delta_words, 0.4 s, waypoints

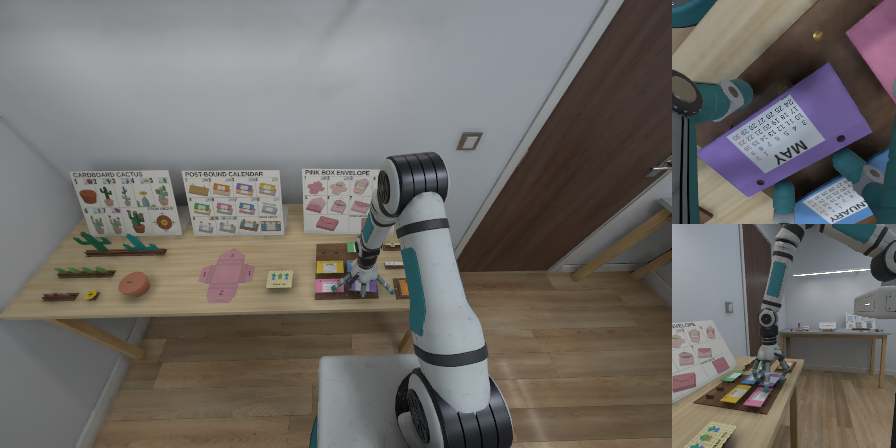R 105 914 486, 0 100 0, 8 0 100, 78, tips 0 -47 147, 111 -36 131, 27 38 147, -27 38 147, -113 -36 129. Base. Camera 936, 0 75 66, 100 0 0

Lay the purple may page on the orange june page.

R right 0 close 12t500507500i502499498m496495500r504495500l499500499 B500500500
